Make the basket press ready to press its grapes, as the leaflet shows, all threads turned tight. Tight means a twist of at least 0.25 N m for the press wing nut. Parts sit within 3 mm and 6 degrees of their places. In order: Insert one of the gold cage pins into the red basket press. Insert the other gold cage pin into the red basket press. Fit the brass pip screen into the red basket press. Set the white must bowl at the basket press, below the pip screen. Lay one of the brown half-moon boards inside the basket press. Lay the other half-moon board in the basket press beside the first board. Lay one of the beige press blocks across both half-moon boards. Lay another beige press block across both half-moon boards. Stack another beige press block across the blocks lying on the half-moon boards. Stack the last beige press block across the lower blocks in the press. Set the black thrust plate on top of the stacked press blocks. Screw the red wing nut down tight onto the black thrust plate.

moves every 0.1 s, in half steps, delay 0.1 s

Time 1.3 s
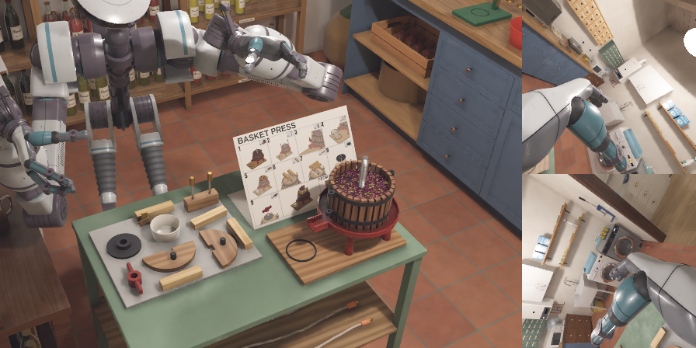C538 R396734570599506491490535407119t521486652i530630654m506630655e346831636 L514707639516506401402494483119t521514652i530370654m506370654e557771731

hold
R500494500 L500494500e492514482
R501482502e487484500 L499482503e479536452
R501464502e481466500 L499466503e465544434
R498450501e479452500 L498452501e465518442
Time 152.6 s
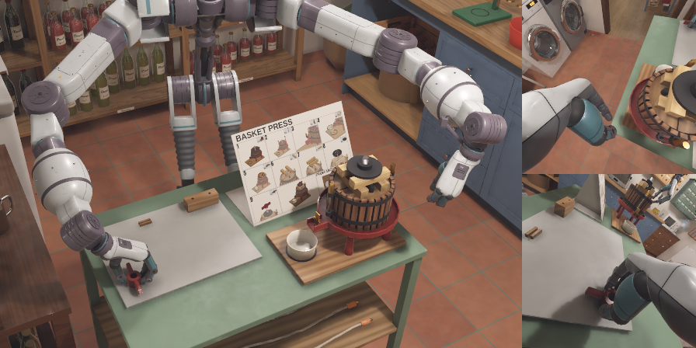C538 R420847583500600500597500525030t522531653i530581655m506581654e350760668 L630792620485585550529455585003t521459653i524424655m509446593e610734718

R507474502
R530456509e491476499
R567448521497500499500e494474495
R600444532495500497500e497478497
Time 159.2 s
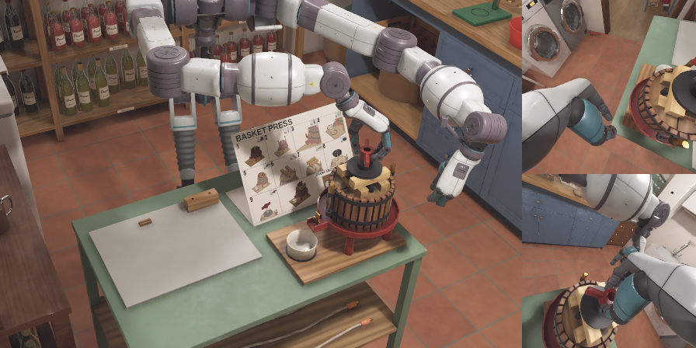C538 R584773640499600500594501466030t523531653i529581655m506580655e444719651 L630792620485585550529455585003t521459653i524424655m509446593e609734718

R499500498499572503500
R499500498499552503500
R499500498498526501500
hold
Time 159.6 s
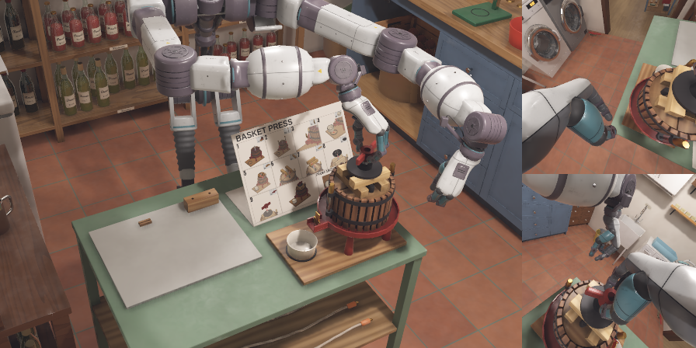C538 R584773640500600501567501426030t522530653i530581654m506580655e449718652 L631792620485585550529455585003t521459653i524424655m509446593e609734718

hold
hold
R497500499t501520495i499487496m500493497
R497498499501500502500t500507499i500495499m500498499
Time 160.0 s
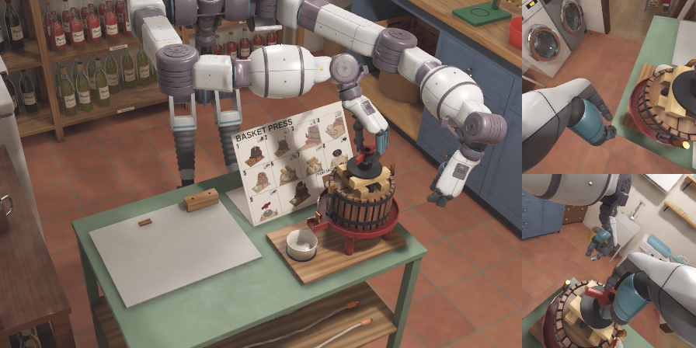C538 R584773640500600500565500424030t522530653i531580654m506580655e450718652 L630792620485585550529455585003t521459653i524424655m509446593e609734718

Rt500499500i500501500m500501500
R497498499500500500500
R495496504491500492500i500501500m500501500
R495494510481500485500t500500499m500501500
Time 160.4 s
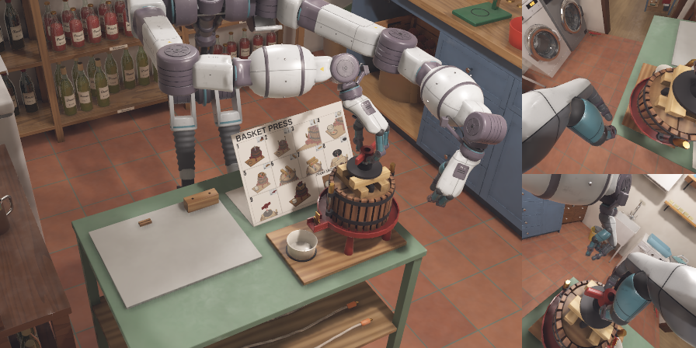C538 R584772639500600500565500424034t522528653i531582655m506582655e450718652 L631792620485585550529455585003t521459653i524424655m509446593e610734718

R499492517474500479500t500498500i500502500m500503500
R509490522471500475500t500494500i499507499m500509499e481500493
R520488525471498474500t500492500i499512499m500512499
R528490523471498475500t500490501i499513500m500514499
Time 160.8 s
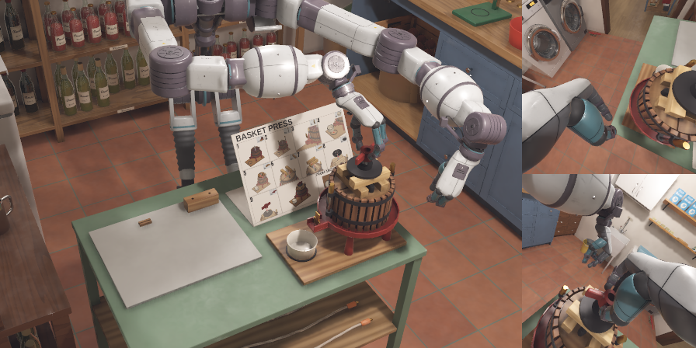C538 R585771641513598484563480425039t522526653i531585655m506587655e445718651 L630792619485585550529455585003t521459653i524424655m509446593e609734718

R535492512478500482500t500493500
R539498503486500488500m500504500
R543500489492500494500t499500500
R543502478t500501500e531522511
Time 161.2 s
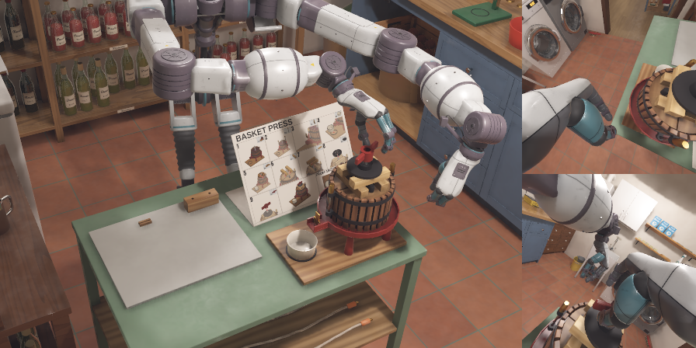C538 R592768644526592469559460430062t522517653i530598655m506600654e448721651 L630792620485585550529455585003t521459653i524424655m509446593e610734718

R541500458m500499500e529536512
R535502443e521532508
R512502423e500516500
R486502414499500498500t500503500e476506491
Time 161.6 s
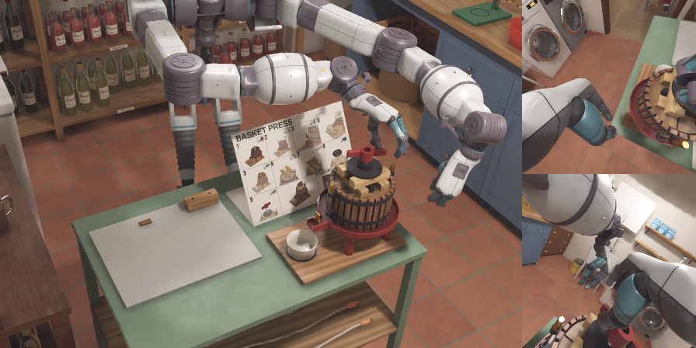C538 R600768636526591468559459431062t522516653i530598655m506599654e454726654 L630792620485585550529455585003t521459653i524424655m509446593e610734718

R450500421e444502482
R423502447e421502474
R405502486t497500500e410502474
R409502524t497499500e411502477
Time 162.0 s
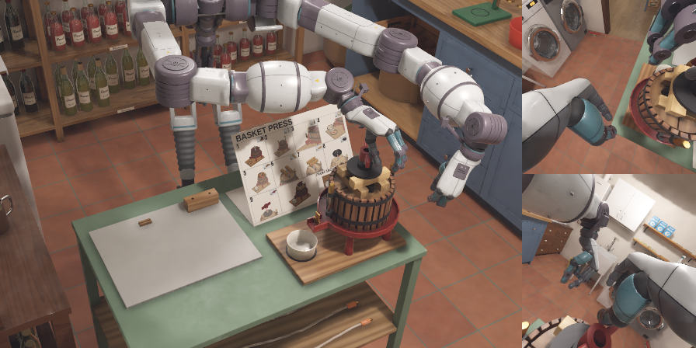C538 R593769622527591468559459430058t523520653i530598655m506599654e446726651 L631792620485585550529455585003t521459653i524424655m509446593e610734718

R433500561t498498500e440500487
R464502585t499497500e474500496
R506502592e520500504
R543502585t500497500e556500512
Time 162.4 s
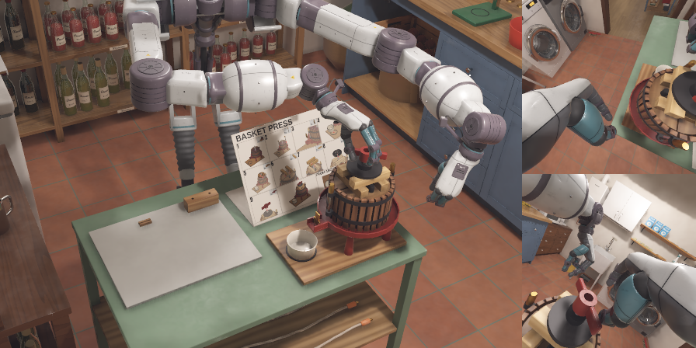C538 R578769631528591468558457431058t520520653i530598655m506598654e432727648 L630792619485585550529455585003t521459653i524424655m509446593e609734718

R575504558e583500518
R592502526t502498500e591500524
R589502483e581502525
R576500449t503500500e561500521
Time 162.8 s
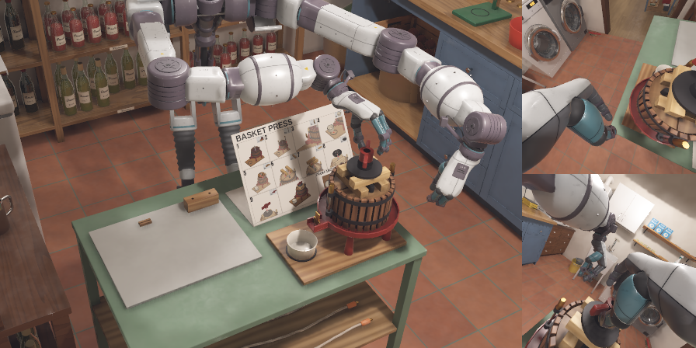C538 R590770643527591468559458431062t519516653i530598655m506598654e446727651 L630792620485585550529455585003t521459653i524424655m509446593e610734718

R540500420e526500511
R505502408t501502500e495504497
R462498413e455502485
R433502433t500503500e430504476
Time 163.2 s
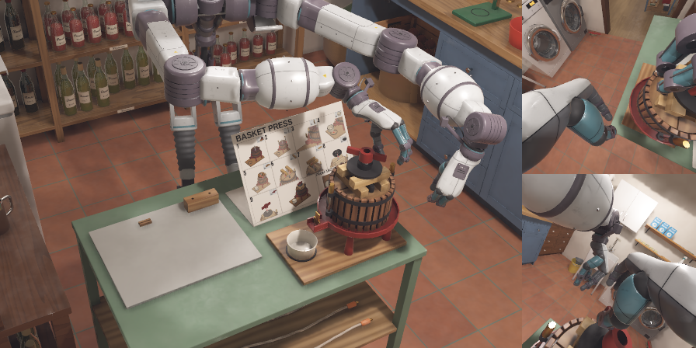C538 R600770630526591468559459431063t523515653i530598655m506598654e453727654 L631792620485585550529455585003t521459653i524424655m509446593e610734718

R410502467t497500500e410502474
R404502507t496498500e404504475
R419500548e426502483
R446502576t497498500e455502491
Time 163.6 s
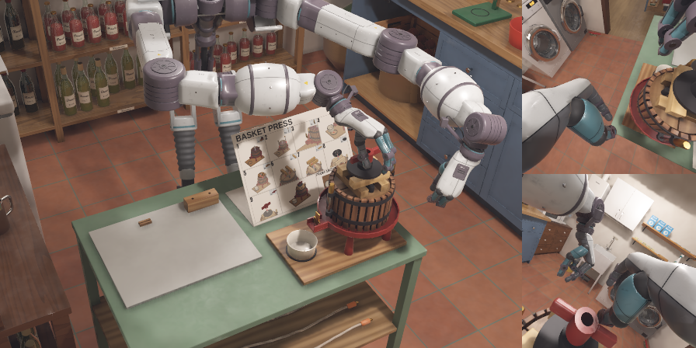C538 R585770622527591468559458431059t523520653i530598655m506598654e438727649 L630792619485585550529455585003t521459653i524424655m509446593e609734718

R491504591t499497500e502502499
R528504590e540500508
R564504570e574500517
R583502539t501498500e587498523
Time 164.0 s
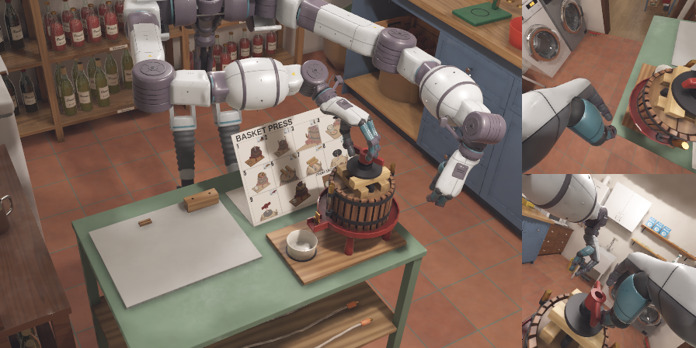C538 R581770638528591468559458431060t520518653i530598655m506598654e436728648 L630792620485585550529455585003t521459653i524424655m509446593e609734718

R589504497e585502524
R582500462t502500500e570502522
R555500428t502501500e540502515
R523500411t502502500e509500503
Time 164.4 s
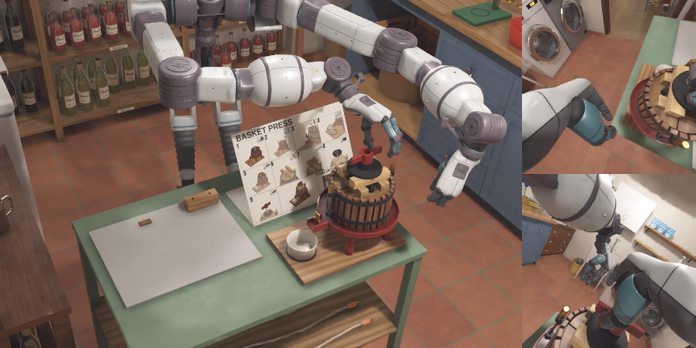C538 R597771640526591468559459431063t520515653i530598655m506598654e452728653 L630792620485585550529455585003t521459653i524424655m509446593e610734718

R478500408e469502489
R443502424t501503500e439504479
R415500455e416502474
R403500491t496499500e404502474
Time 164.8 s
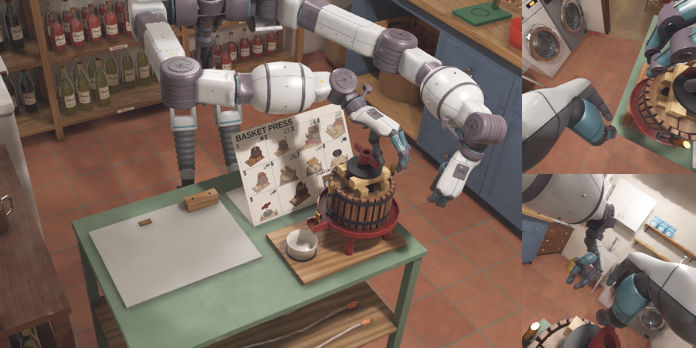C538 R597771624526591468559459430059t525520653i530598655m506598654e449728652 L631793620485585550529455585003t521459653i524424655m509446593e610734718

R410504532t496499500e416504478
R434500563t497498500e440502487
R475502587e482502497
R512502593e523502505
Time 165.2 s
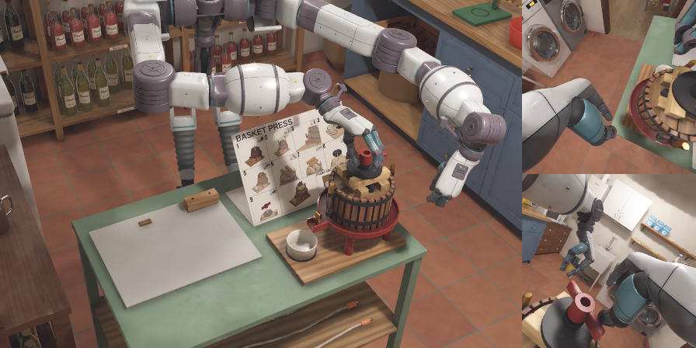C538 R580771627528591468558458431059t521520653i530598655m506598654e433729648 L630792619485585550529455585003t521459653i524424655m509446593e610734718

R550506581t500498500e563502514
R576504554e584500520
R590502514e589500524
R589502476t502499501e579500524
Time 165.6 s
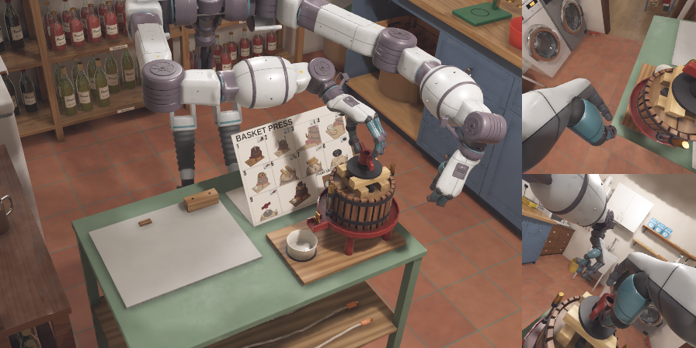C538 R587771642527591468559458431061t519517653i530598655m506598654e442729650 L630792620485585550529455585003t521459653i524424655m509446593e609734718

R567500439t503500501e552500517
R537502417e521502508
R492500408t502502500e482502495
R457500417t501503499e451502484
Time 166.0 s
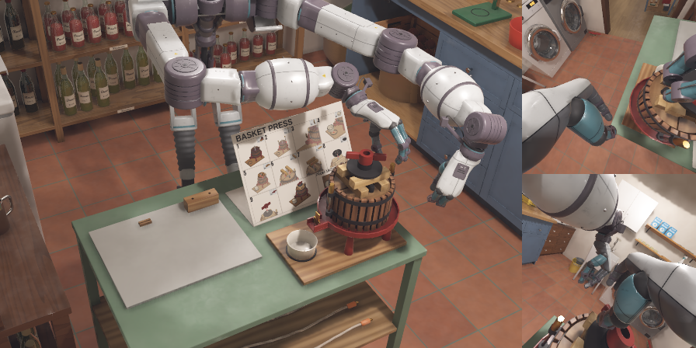C538 R601772634526591469559459431063t522515654i530598655m506598654e454729654 L631792620485585550529455585003t521459653i524424655m509446593e610734718

R425500442t500503499e423502474
R406502473t497500499e408504472
R407502517t496498500e409504476
R421500550t496497500e426502483
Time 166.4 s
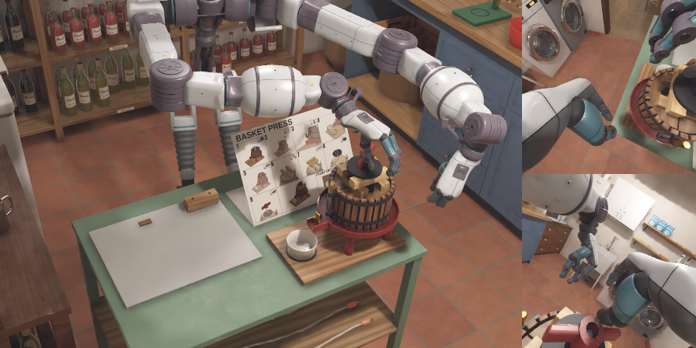C538 R589772622526591468559459430058t524520653i530598655m506598654e442729650 L630793620485585550529455585003t521459653i524424655m509446593e610734718

R454504573t498498500e460504492
R482504575e491502499
R507500563t500498500
R514504546t501498500
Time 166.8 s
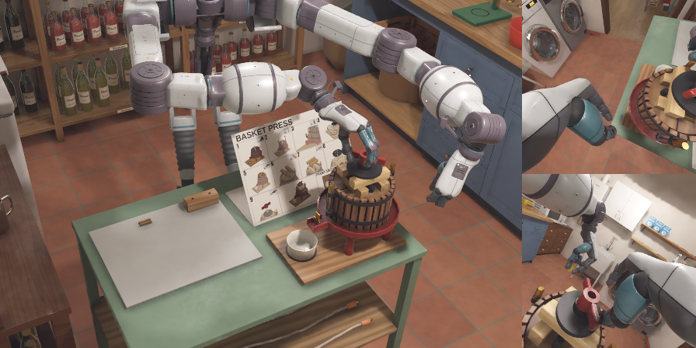C538 R578772633528590468558457431060t520519653i530598655m506598654e432730648 L630792620485585550529455585003t521459653i524424655m509446593e610734718

R512504524
hold
R498498501
hold
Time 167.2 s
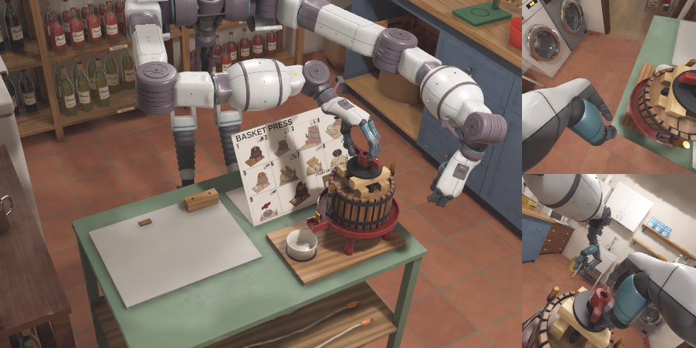C538 R580772639527591468559458431061t521517653i530598655m506598654e435730648 L631792620485585550529455585003t521459653i524424655m509446593e610734718

Rt500501500
hold
hold
R502500499
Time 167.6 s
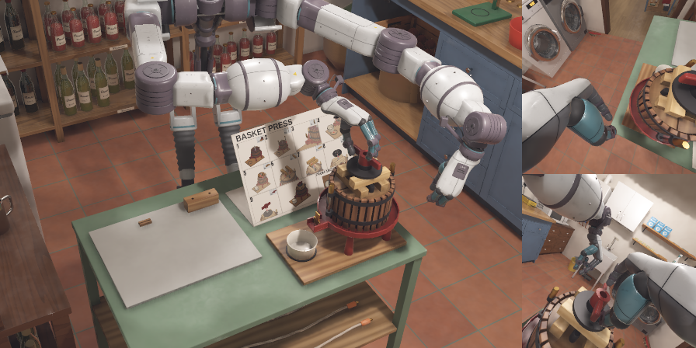C538 R580772639527591468559458431061t521517653i530598655m506598654e435730648 L630792620485585550529455585003t521459653i524424655m509446593e610734718

hold
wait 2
R503500501
R506498505t501500500
R509498508
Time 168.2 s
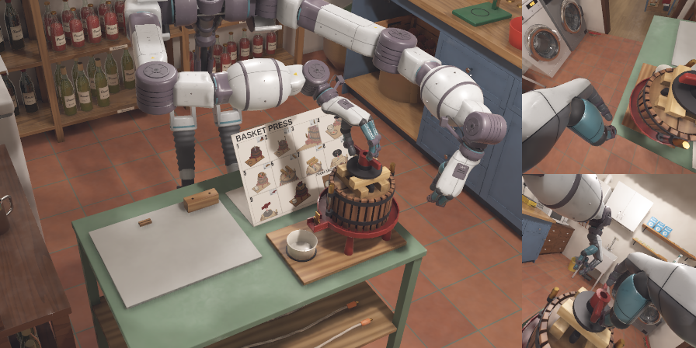C538 R581772639527591468559458431061t520517653i530598655m506598654e436730648 L630792620485585550529455585003t521459653i524424655m509446593e610734718

R511498509
R511500509
R509500510t502501501
R509500508
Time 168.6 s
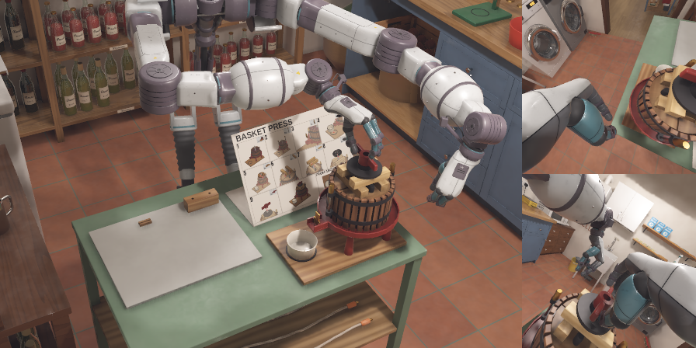C538 R583772641527591468559458431061t521517653i530598655m506598654e438730649 L630792620485585550529455585003t521459653i524424655m509446593e610734718

R511500507
R511500507e511494503
R513500507
R513500507t503500500
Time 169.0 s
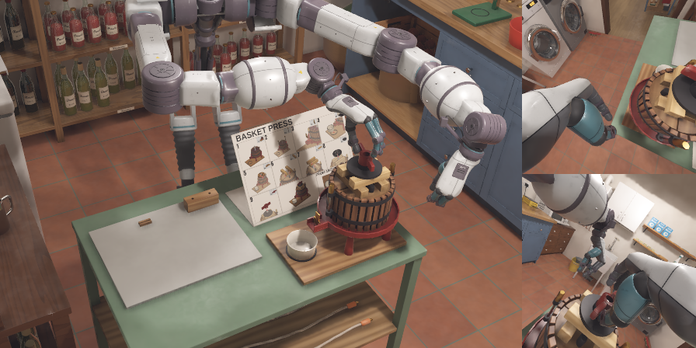C538 R584772642527591468559458431060t520518654i530598655m506598654e440730649 L630792620485585550529455585003t521459653i524424655m509446593e609734718

R514502506
R514502506t504501499
R514500506t505501499
R514500506t507502500
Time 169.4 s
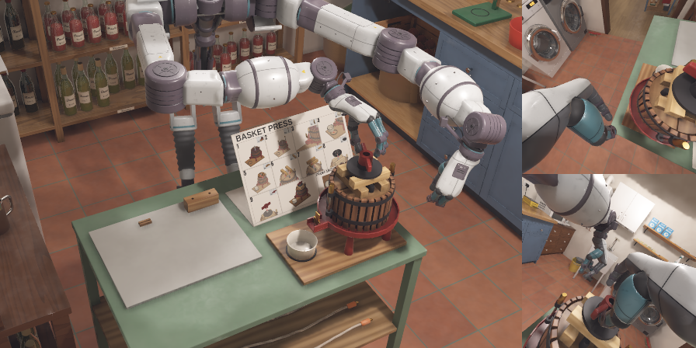C538 R586772643527591468559458431062t518517653i530598655m506598654e442730650 L630792620485585550529455585003t521459653i524424655m509446593e609734718

R516500505
R519500507t508504500
R519502507t509505500
R521502506t511506500
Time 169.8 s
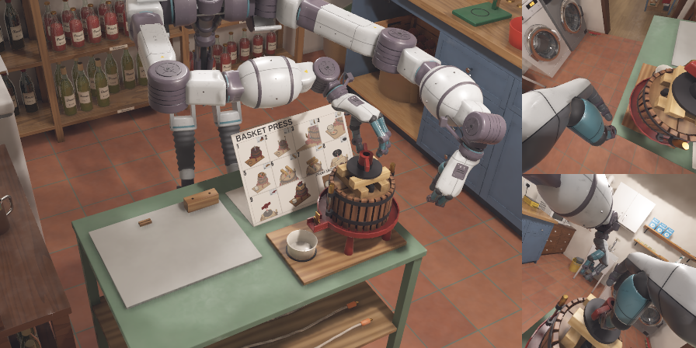C538 R588772643527591468559458431064t516514653i530598655m506598654e444730651 L630792620485585550529455585003t521459653i524424655m509446593e609734718

R499500503500500500500t513507501
Rt514508501
Rt514508501
R508500504t510507500
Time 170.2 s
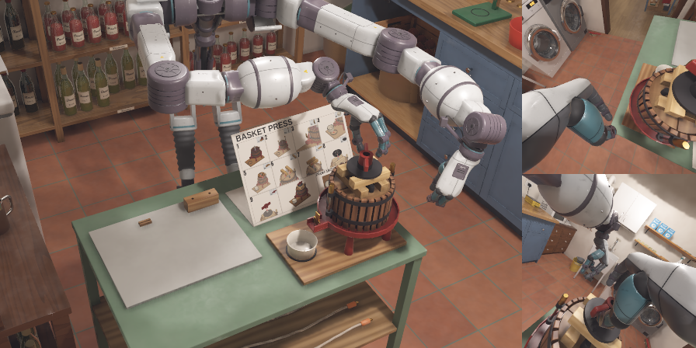C538 R587772643526591468560459432062t521516653i530598655m506598654e443730650 L630792620485585550529455585003t521459653i524424655m509446593e609734718

Rt510508500
hold
R504500505501502496500
R495500504501504496500t510508500
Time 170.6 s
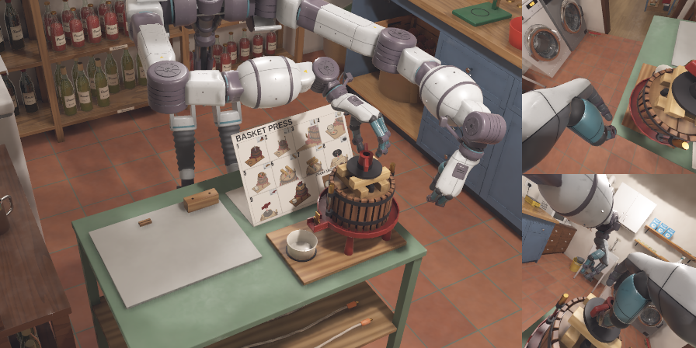C538 R587772643526591468560459432062t521516653i530598655m506598654e443730650 L630792620485585550529455585003t521459653i524424655m509446593e609734718

R487492506501504496500
R483474512501502496500t508507499
R467464527503500495500t505505499e470482492
R436466549505500496500t502503499e448482487
